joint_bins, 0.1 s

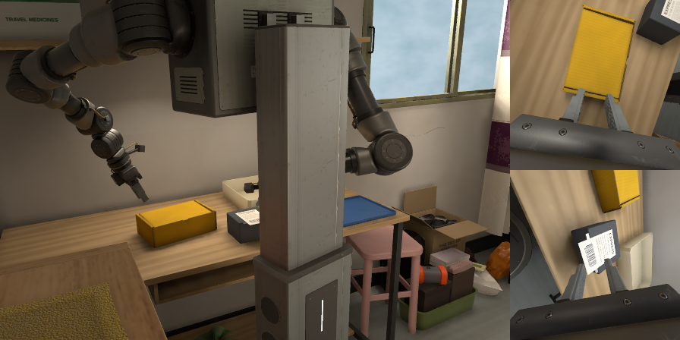R joints -36 8 -54 116 69 -22 -101, 211 -149 128, 69 -15 -71, 69 -15 71, 33. L joints 75 26 -117 86 -34 3 56, 506 117 160, -2 -42 -91, -100 5 0, 36. Torso joints 922. Base. Camera -725 619 593, 75 -60 -27, -63 -78 -3

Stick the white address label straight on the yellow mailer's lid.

129 129 129 123 126 128 135 78 128 128 128 128 128 128 128 83 128 128 128 128
